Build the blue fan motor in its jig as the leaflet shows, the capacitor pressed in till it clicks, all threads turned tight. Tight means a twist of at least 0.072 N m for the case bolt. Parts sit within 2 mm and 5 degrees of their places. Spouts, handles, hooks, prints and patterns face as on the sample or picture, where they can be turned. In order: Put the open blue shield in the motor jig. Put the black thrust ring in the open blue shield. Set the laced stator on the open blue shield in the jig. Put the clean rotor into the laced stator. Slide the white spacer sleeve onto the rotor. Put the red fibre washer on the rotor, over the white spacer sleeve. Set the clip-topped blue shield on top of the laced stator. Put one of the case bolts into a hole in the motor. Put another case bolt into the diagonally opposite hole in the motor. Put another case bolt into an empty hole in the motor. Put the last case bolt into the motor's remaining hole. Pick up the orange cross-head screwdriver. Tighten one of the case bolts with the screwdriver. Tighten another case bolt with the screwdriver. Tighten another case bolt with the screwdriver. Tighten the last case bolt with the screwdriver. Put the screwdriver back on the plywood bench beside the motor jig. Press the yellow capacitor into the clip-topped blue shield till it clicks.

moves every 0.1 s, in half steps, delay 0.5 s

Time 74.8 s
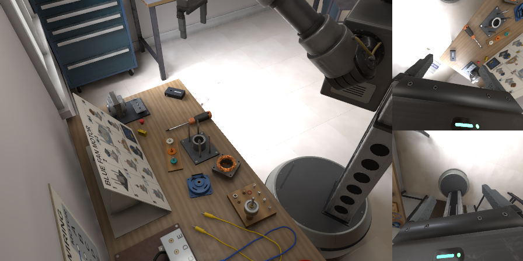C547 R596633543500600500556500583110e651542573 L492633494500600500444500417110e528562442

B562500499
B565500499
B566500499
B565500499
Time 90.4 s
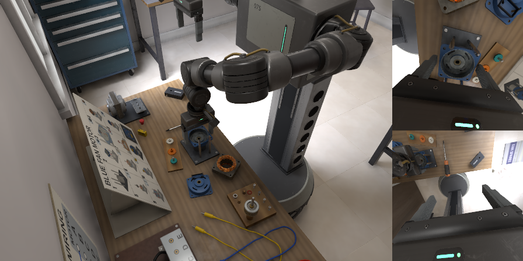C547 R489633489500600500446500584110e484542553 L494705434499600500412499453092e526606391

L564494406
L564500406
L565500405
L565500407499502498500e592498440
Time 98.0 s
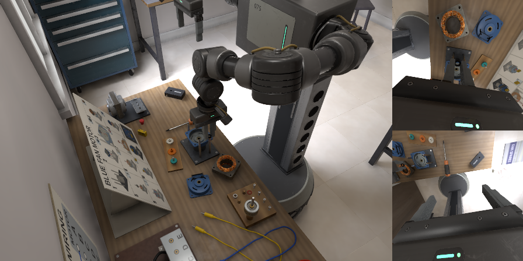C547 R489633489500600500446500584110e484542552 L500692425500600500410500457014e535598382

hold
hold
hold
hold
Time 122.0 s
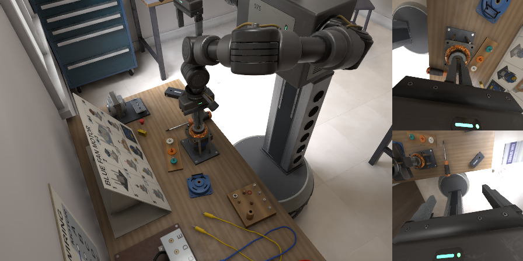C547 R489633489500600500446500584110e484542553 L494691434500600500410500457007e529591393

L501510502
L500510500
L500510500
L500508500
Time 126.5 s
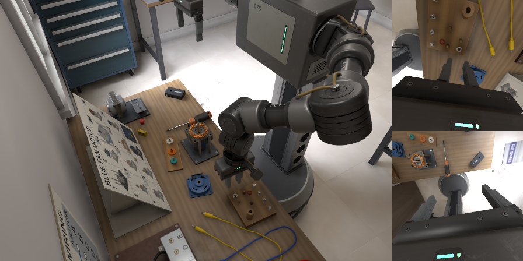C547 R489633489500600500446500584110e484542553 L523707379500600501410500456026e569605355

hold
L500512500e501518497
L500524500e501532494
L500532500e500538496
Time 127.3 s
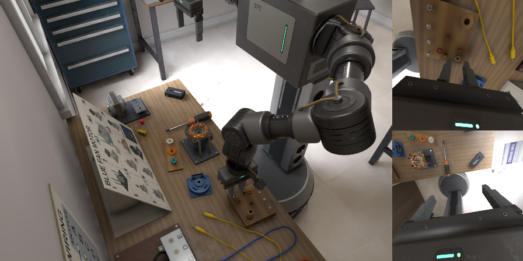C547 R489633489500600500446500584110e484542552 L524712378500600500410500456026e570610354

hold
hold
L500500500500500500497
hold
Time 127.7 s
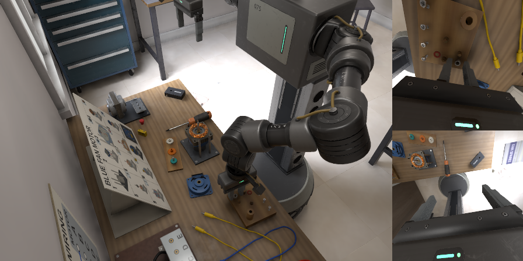C547 R489633489500600500446500584110e484542553 L524718378500600500410500456026e569615354

hold
L500500500500500500497
hold
L500500500500500500497
hold
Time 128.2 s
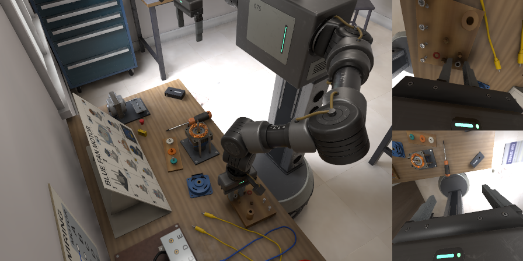C547 R489633489500600500446500584110e484542553 L524718378500600500410500456023e569615354

L498498501500500500497
hold
L500500500500500500497
hold
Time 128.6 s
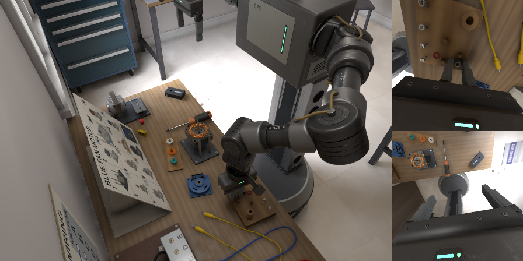C547 R489633489500600500446500584110e484542553 L524718378500600500410500456017e569615354

L502500499500500500497
hold
L500500500
hold
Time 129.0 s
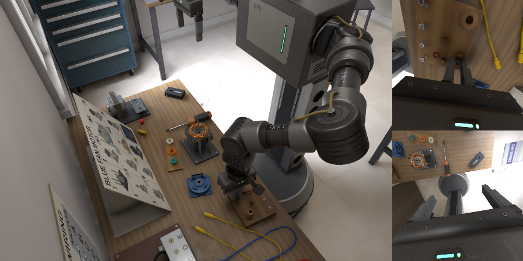C547 R489633489500600500446500584110e484542553 L524718378500600500410500456013e569615354

hold
L499480503
L495458510
L482444535
L468440562
L460442579e440458535
L454446585e432458542
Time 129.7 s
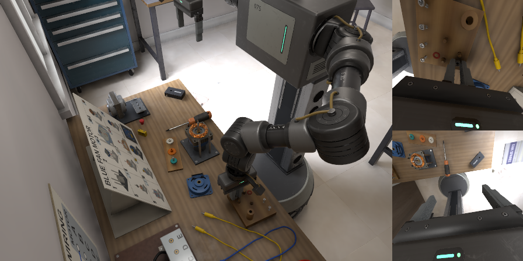C547 R489633489500600500446500584110e484542553 L524717378500600500410500456013e569614354

L454450588e431462548
L454450588
L455450590
L454450588
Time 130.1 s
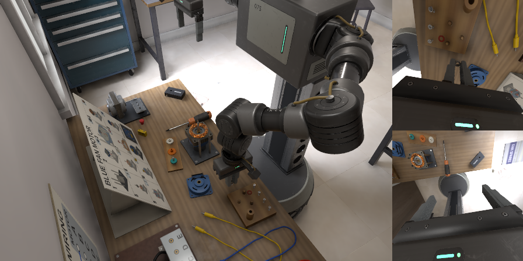C547 R489632489500600500446500584110e484542553 L518705389500600500410499456013e562607358

L452452589
L454452588e444464568
L455460587e446468572
L457468581
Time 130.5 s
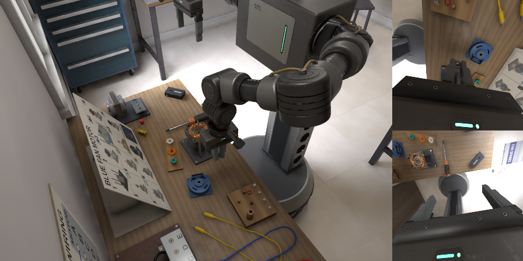C547 R489633489500600500446500584110e484542553 L509694407500600499410500456013e548599369

L469488560
L480506536
L492510514
L498504504
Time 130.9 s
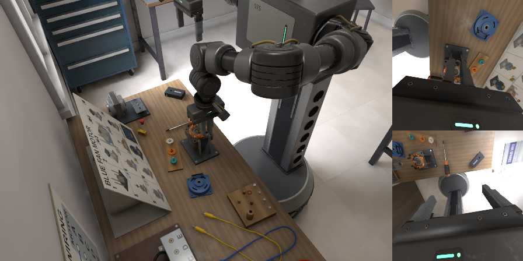C547 R489633489500600500446500584110e484542552 L499685425500600499410500456013e536592383

L500500500
hold
hold
L500502500
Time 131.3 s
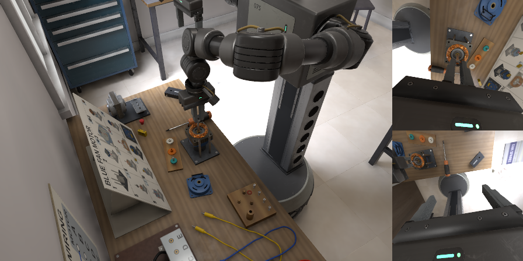C547 R489633489500600500446500584110e484542552 L494684434500600499410500456013e530593390

L500508500
L500510500
L500512500
L500512500
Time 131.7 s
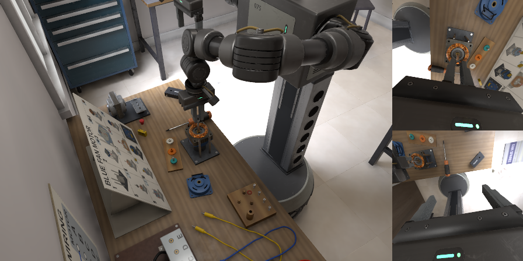C547 R489633489500600500446500584110e484542552 L494684434500600500410500456013e530593390

L500512500
L500512500
L500512500
L500512500
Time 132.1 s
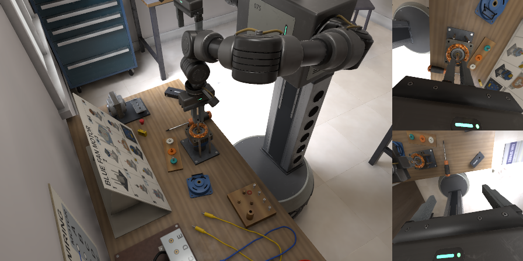C547 R489633489500600500446500584110e484542553 L494686434500600500410500456013e530594390

L500512500
L500512500
L501510502
L501512502
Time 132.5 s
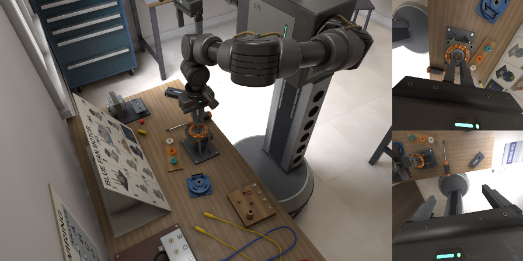C547 R489633489500600500446500584110e484542553 L494689434500600500410500456013e529596390

L500512500
L500512500
L500510500
L502512499
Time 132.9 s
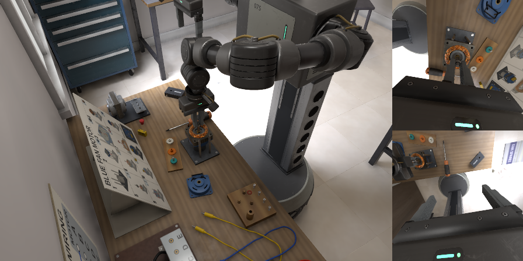C547 R489633489500600500446500584110e484542553 L494691434500600500410500456013e529598390

L502512499
L500512500
L500512500
L501512502
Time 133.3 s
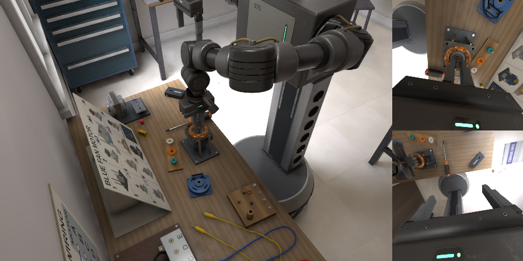C547 R489633489500600500446500584110e484542552 L494694435500600500410500456013e528600390

L500512500
L500510500
hold
L500500500
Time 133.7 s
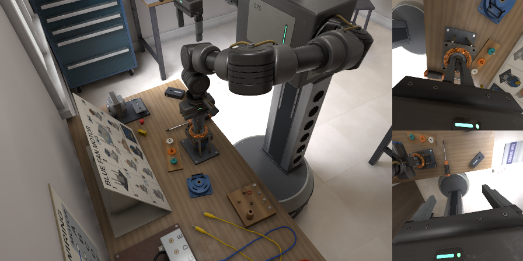C547 R489633489500600500446500584110e484542552 L494696434500600500410500456013e528602390

hold
hold
hold
hold
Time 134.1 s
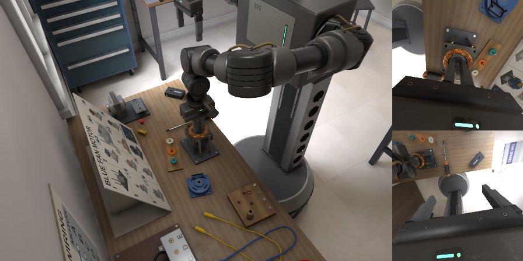C547 R489633489500600500446500584110e484542552 L494698434500600500410500456013e527603390

hold
L500500500500500500506
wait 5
L501478502
L500454500
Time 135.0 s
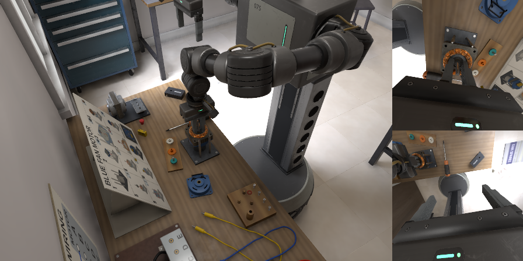C547 R489633489500600500446500584110e484542552 L494698434500600500410500456019e527603390

L502430496500494500500
L511426491500486500508e526438496
L523454473500476500500e532454480
L537492453500466500500
L547520440500462500500
L550530433502460499500
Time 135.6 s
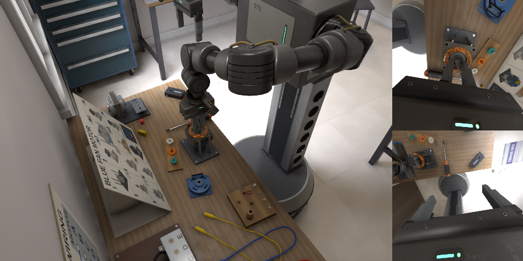C547 R489633489500600500446500584110e484542552 L494692434500600500410500456019e529597390

L553532434502460499500
L553530434500460500500
L554530435500460500500
L553532434500460500500e560520448
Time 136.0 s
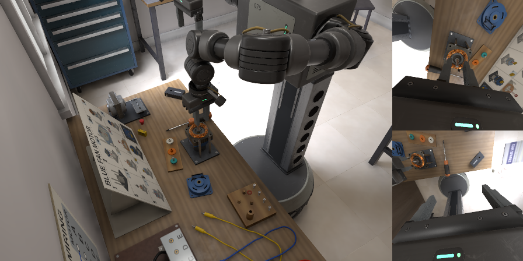C547 R489632490500600500446500584110e484542553 L500685428499600499421499439027e537593382

L553532434500462500500
L551532435499462498500
L551532435499460498500
L553532434500460500500
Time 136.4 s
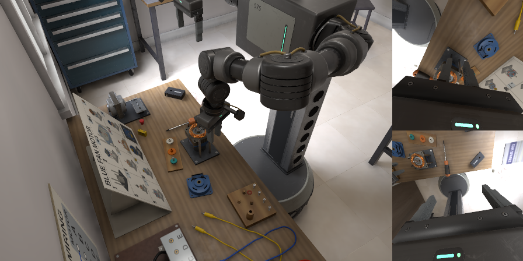C547 R489633489500600500446500584110e484542553 L510691414500600500441500419027e548599369

L554530435500462500500
L552532437500462500500
L545536444500462500500e561524476
L535540454500464500500
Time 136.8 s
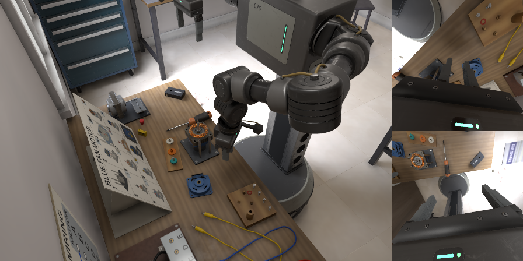C547 R489633489500600500446500584110e484542553 L521698400500600500466500406027e561604359

L522536472500472500500
L510528486500482500500
L504516495497492499500
hold
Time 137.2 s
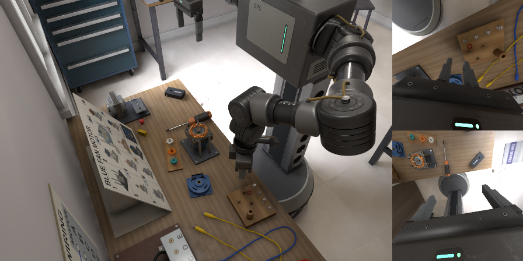C547 R489633489500600500446500584110e484542553 L532705387500600500494500400027e576610352

L501500502500500500500
hold
hold
L498518501
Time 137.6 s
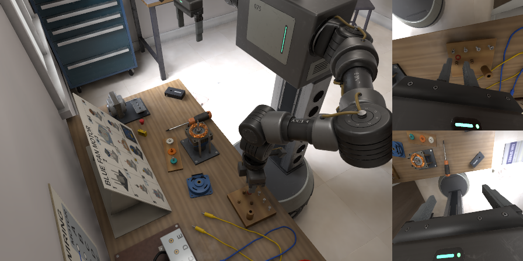C547 R489633489500600500446500584110e484542553 L536711382500600501511501401027e580614350

L497534502
L498538501
L497528499
L500514500
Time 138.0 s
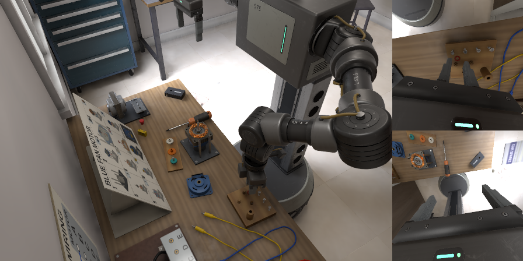C547 R489633489500600500446500584110e484542553 L536712382500600500512500401027e580614350

hold
hold
L500500500500500500497
hold
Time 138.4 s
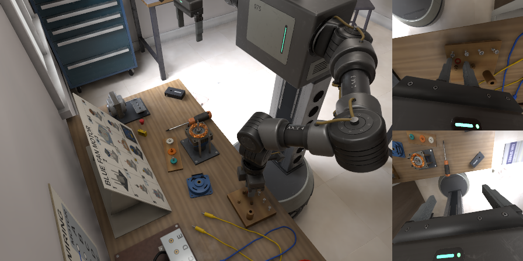C547 R489633489500600500446500584110e484542553 L536718382500600500512500401027e578619350

hold
L501500502500500500497
hold
L500500500500500500497
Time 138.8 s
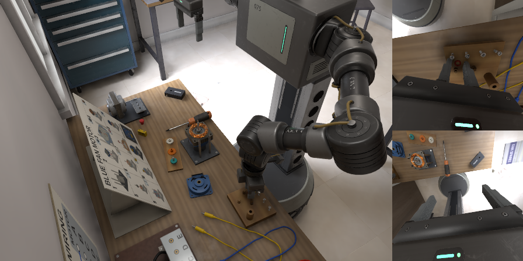C547 R489633489500600500446500584110e484542553 L536719382500600500512500401027e578619350

hold
L500500500500500500497
hold
L500500500500500500497
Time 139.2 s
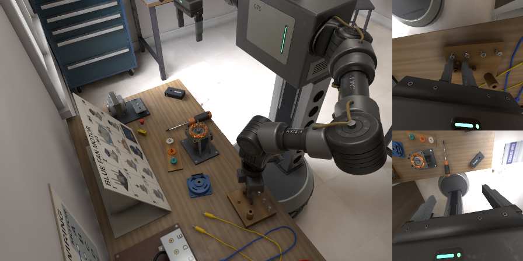C547 R489633489500600500446500584110e484542553 L536719382500600500512500401021e578619350

hold
L500500500500500500497
hold
hold
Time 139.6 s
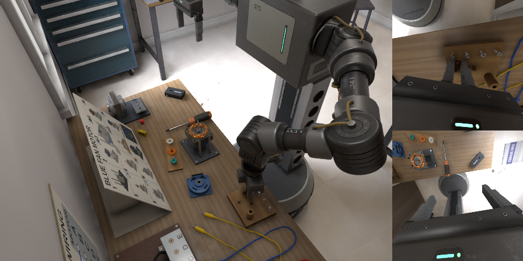C547 R489633489500600500446500584110e484542553 L536719382500600500512500401015e578619350

L500476500
L496452505
L479434527500510500500e479448508
L461430551500520500500
L445436570500526500500
L435446581500526500500
L433452585499526498500
L433454585500526500500e410460559
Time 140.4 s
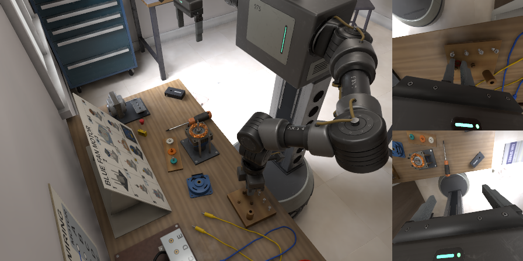C547 R489633489500600500446500584110e484542553 L535713382500600500511500401015e577614351

L434454586500526500500
L434454586500524500500
L433454585500524500500
L433456585500526500500
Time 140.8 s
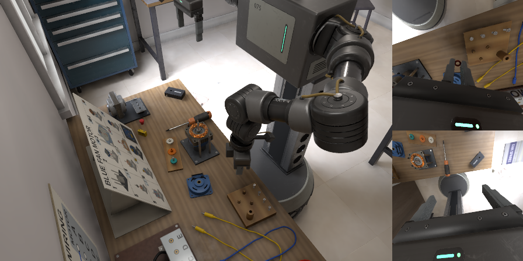C547 R489633489500600500446500584110e484542552 L524700397500600500493500400015e560605359

L434462584500528500500e437470577
L437472580501528502500e443474578
L453490560501522502500
L470506535500516500500
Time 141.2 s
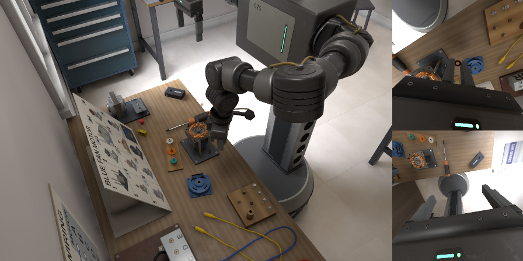C547 R489633489500600500446500584110e484542552 L510691415500600500475500403015e543597373

L487510513502508499500
L497506502
L502502499501500502500
hold
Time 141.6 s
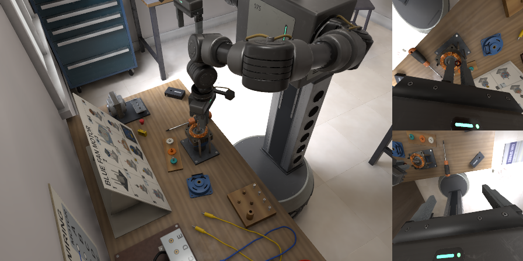C547 R489633489500600500446500584110e484542552 L497684432500600500457500410015e532593389

hold
L498502501
L500506500
L500510500
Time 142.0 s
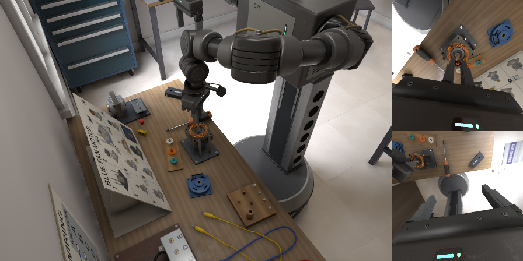C547 R489633489500600500446500584110e484542552 L494685435501600500452500412015e530594390

L500512500
L500512500
L500512500
L500512500
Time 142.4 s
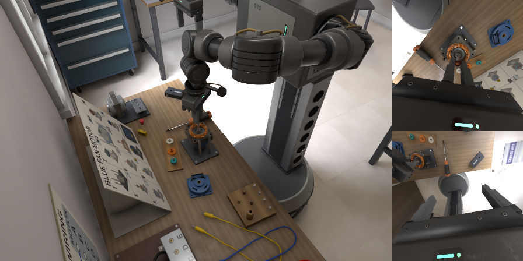C547 R489633489500600500446500584110e484542553 L494685435500600500452500412015e530594390

L500512500
L502512499
L502512499
L500512500
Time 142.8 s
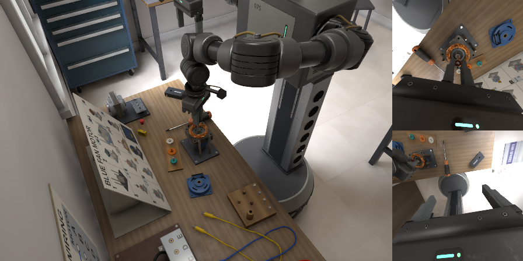C547 R489633489500600500446500584110e484542553 L494688435500600500452500412015e529596390

L500512500
L500512500
L500512500
L500512500
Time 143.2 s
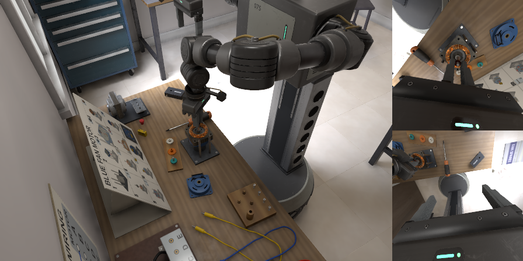C547 R489633489500600500446500584110e484542553 L494690435500600500452500412015e529598390

L501512502
L501512502
L500510500
L500510500
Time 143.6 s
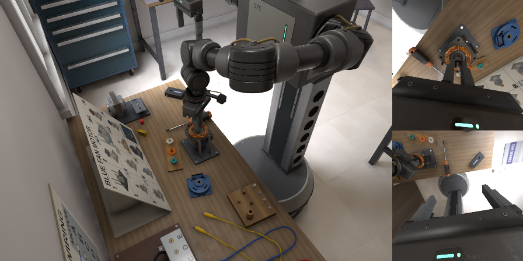C547 R489633489500600500446500584110e484542552 L494693435500600500452500412015e528600390

L500510500
hold
L500500500
hold
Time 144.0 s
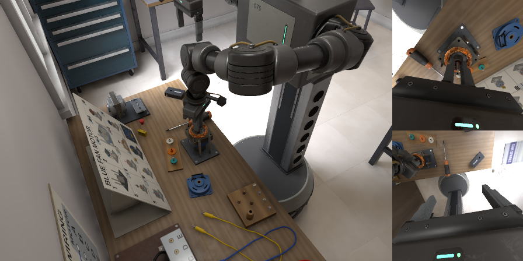C547 R489633489500600500446500584110e484542552 L494696435500600500452500412015e528602390

hold
hold
hold
hold
